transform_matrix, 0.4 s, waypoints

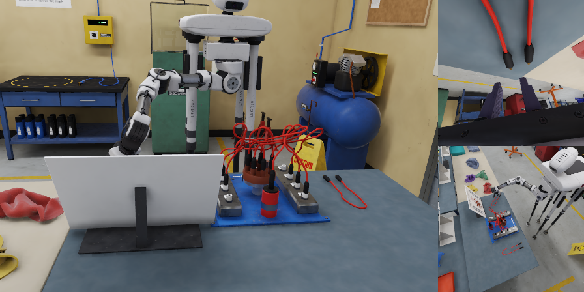R 639 -482 69, -45 -44 -78, 71 -70 -2, 32. Base. Camera 1907 -282 605, -93 14 -33, 14 99 4
matrix: 0.537 0.713 -0.451 0.639 0.563 -0.700 -0.439 -0.482 -0.629 -0.018 -0.777 0.069; gripper: 0.032
base: 0.000 0.000 0.000

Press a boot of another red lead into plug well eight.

matrix: 0.521 0.731 -0.442 0.641 0.563 -0.683 -0.465 -0.481 -0.642 -0.006 -0.767 0.051
